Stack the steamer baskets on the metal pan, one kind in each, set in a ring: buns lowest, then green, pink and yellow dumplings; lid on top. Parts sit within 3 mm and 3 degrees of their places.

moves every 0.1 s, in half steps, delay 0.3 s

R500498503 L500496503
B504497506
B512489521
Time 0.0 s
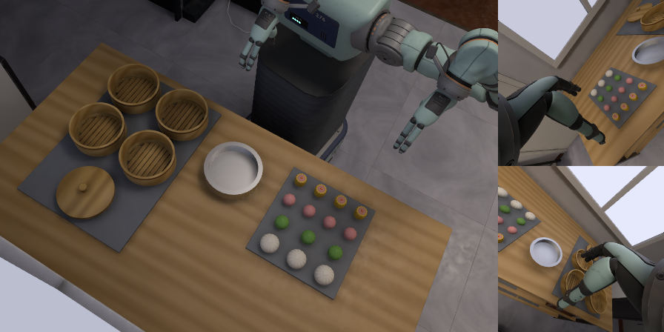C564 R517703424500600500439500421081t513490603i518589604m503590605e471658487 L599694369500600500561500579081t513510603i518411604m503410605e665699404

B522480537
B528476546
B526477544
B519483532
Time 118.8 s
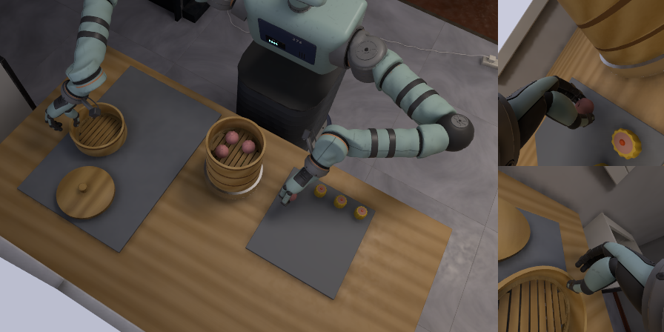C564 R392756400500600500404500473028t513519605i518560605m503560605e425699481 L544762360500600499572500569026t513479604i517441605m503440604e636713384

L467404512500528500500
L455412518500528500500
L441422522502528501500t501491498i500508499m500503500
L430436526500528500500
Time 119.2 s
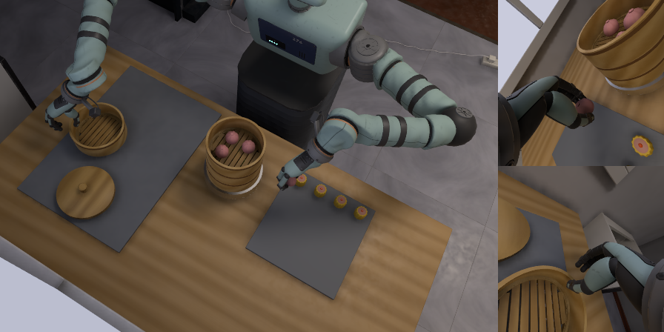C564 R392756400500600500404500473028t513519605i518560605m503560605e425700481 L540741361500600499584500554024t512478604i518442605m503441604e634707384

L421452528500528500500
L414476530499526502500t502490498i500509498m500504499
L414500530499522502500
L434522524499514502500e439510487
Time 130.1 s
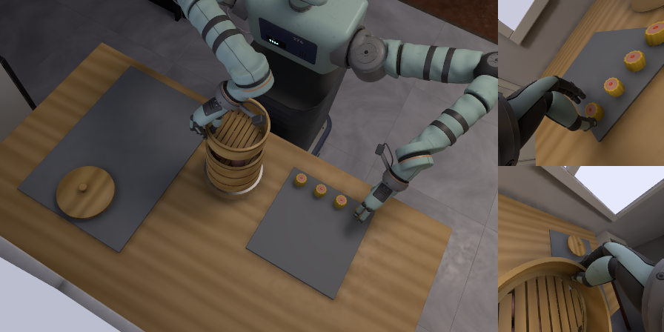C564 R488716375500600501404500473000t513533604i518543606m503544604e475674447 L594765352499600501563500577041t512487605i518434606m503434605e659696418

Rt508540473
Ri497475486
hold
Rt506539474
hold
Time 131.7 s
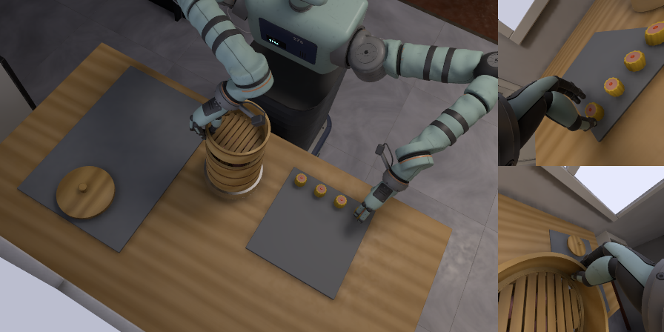C564 R488716375500600501404500473000t514534604i518545606m503544604e474674447 L594765352499600501563500577041t512487605i518434606m503434605e659696418

R502518504 L500514503
R499516504
R497512503 L500496503
R497508503501500498500
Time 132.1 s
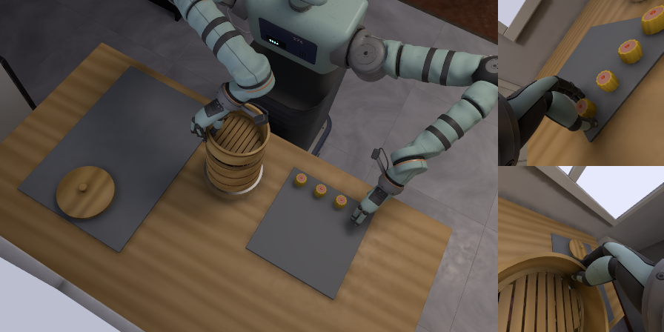C564 R489720375496600496405495468000t514534604i518545606m503544604e471674448 L594773352500600500563500577044t513489605i517432606m503432605e658697415

R500506503502500494500
R500506503502500491500
R499506504502500491500
R496506505501498493500
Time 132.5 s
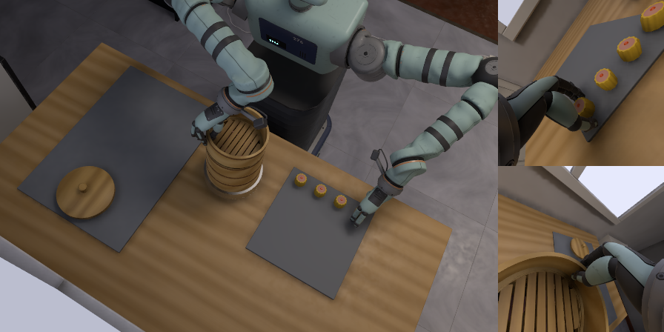C564 R488724375497600496405495468000t514534604i518545606m503544604e470676447 L594773352500600500563500577044t513489605i517432606m503432605e658697415

R497506503501498493500
R497504503502500494500
R496502502501502496500
R496500502501500496500
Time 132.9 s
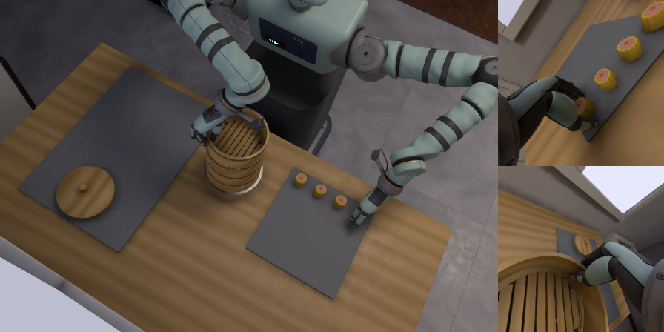C564 R489726375502600497405501468000t514534604i518545606m503544604e468678447 L594773352500600500563500577044t513489605i517432606m503432605e658697415

hold
hold
hold
hold
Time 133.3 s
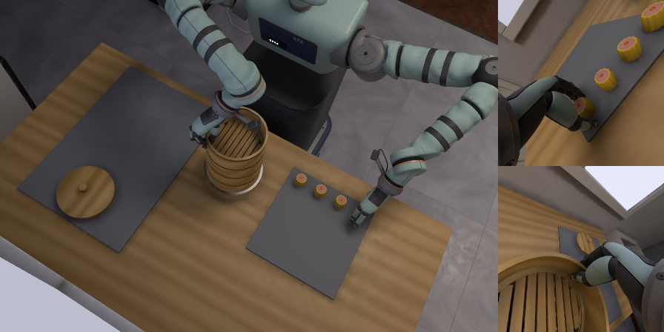C564 R488727375506600498405505468000t514534604i518545606m503544604e467679447 L594773352500600500563500577044t513489605i517432606m503432605e658697415

L497496503
hold
L497496503
hold
hold
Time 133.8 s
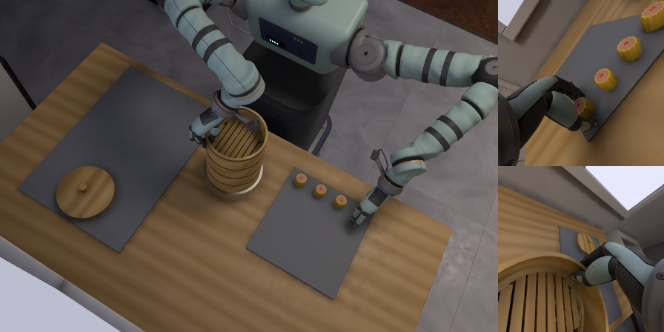C564 R488727375506600498406505468000t514534604i518545606m503544604e466679447 L594773352500600500563500577044t513489605i517432606m503432605e658697415

Rt505531483i498481491m501491495 Lt500497500i500503500m500503500
Rt502511496i499493498m500497499 Lt500491500i500509500m500509500
Rt500499500i500501500m500501500 Lt500488500i500513500m500512500
Rt500499500i500501500m500501500 Lt500498500i500503500m500501500
Rt500499500i500502500m500502500 Lt500494499i500505499m501502500
Rt500499499i500504500m500503500 Lt501490498i500506498m501502499
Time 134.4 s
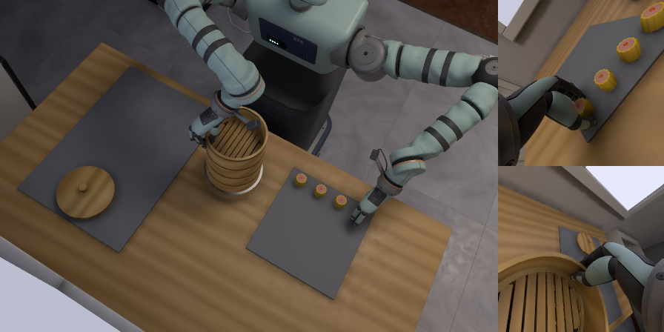C564 R488727375506600498406505468000t514533605i518545606m503544604e466679447 L594773352500600500563500577034t513484605i517438606m503438605e658697415

Rt500496499i500511500m500506500 Lt501489498i500507498
Rt500490499i500516499m500511501 Lt501489498i500508498m500504499
Rt499488500i500517498m500513501 Li500508498m500504499
R499498504t499492500i500508498m500508500 Lt500493499i500506499m500503500
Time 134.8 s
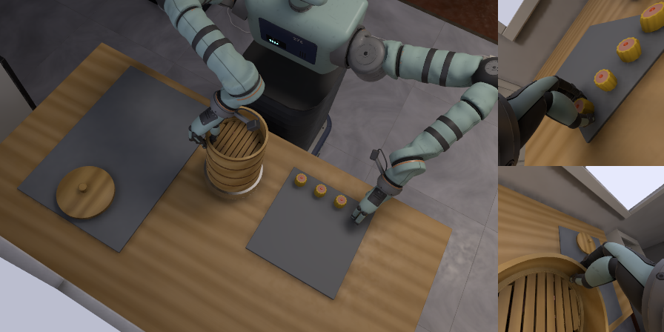C564 R488727375506600498406506468004t513530605i518546607m503547604e466679447 L593773352500600500563500577026t513480604i518442605m504441605e658697415

Ri500501500m501504500
Lm500502499
R500492503 L499492502
R500474503 L497474503
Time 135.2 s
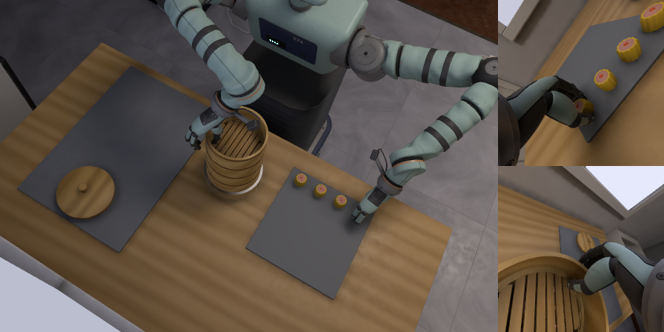C564 R488727375506600498406506468028t513519604i518561605m503559605e466679447 L594773352500600500563500577024t513479605i518443605m504442605e658697415

R497454503 L496448505
R492440504 L487422507500496500500
R482438501 L474404510500492500500
R454462494499498502500 L459402513500486500500
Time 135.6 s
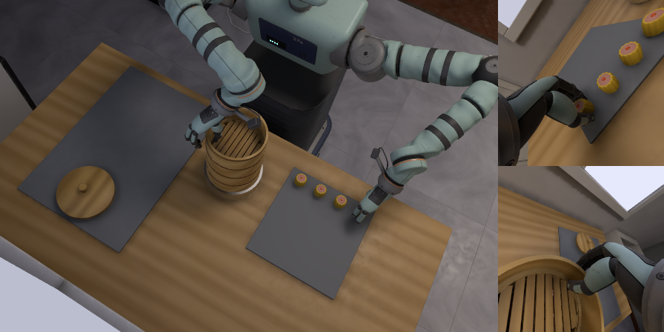C564 R488724375507600499406506468028t513519604i518560606m504559605e467678447 L593770352500600500563500578023t513479605i518444605m504442605e658697416

R425492488499494502500 L446408516500480500500t501492498e491512472
R409516483500490503500 L434416518500476500500t501491497i499506498m500503499
R404530482500488503500 L427422521500474500500
R407538484499488502500 L421428524500472500500t501490497i499507498m500504499
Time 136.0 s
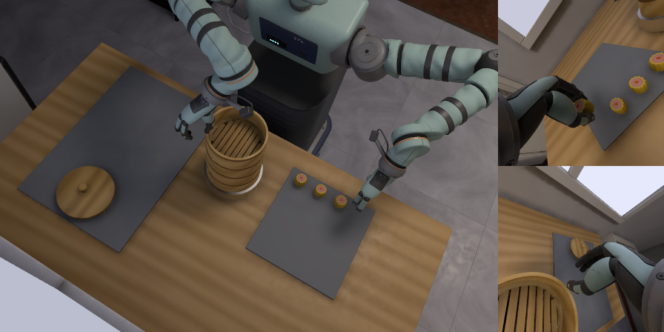C564 R481714374506600498406505467028t513519604i518560606m504559605e468674450 L587750354500600500556500583023t513478605i518444605m504442605e658695418

R409542485499488502500 L417432526500472500500
R409546485499486504500 L415438526501472498500
R412550485499486504500 L413444525501474498500e389504402
R412550485499486502500e463552495 L407448525498474499500
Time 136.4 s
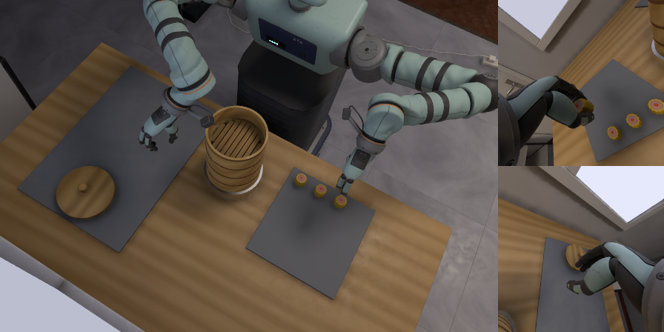C564 R460722369505600499409504458028t512519604i518560606m504559605e457680451 L570734358500600500539500592021t513477604i517444605m503443605e652700404

R413550486499486502500e463558495 L405450529498472499500
R413554486497488503500 L404454530498472499500
R414552485497488503500 L404456530499474502500
R419554486497486503500 L404462530499474502500e387428509
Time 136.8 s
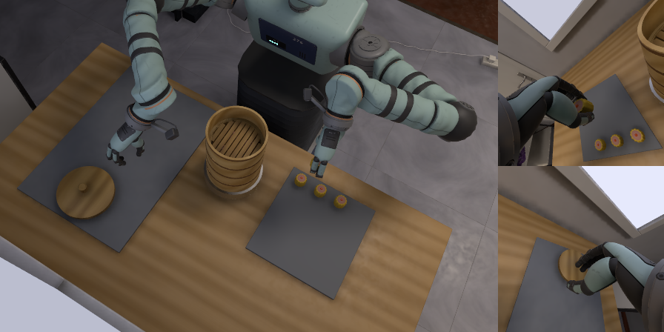C564 R441733365503600500414503449028t512519604i518560606m504559605e448689452 L551722363500600501519499598021t513477604i517444605m503443605e630701384

R422554486497486503500 L404468530499474502500e389420529
R426552486499490502500 L401472530499474502500e388424543
R435548488499494502500 L401476530499474502500t499491498
R454538494 L402486529499478502500
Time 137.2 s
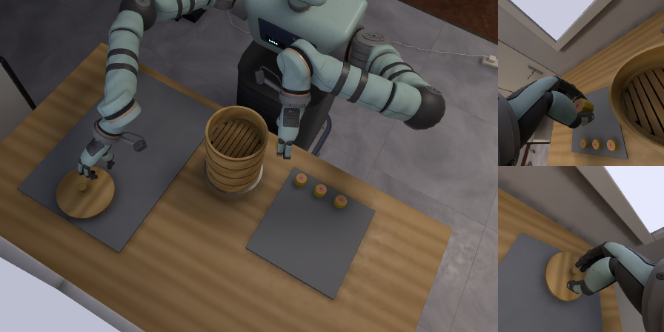C564 R422746361501600500420501440028t512519604i518560606m504559605e442701451 L529714369501600500499500600021t513477604i517444605m503443605e604686381

R473524496 L403502527499482502500
R491510498 L423524522500488503500
L448540517e442516512
L475544508500500503500
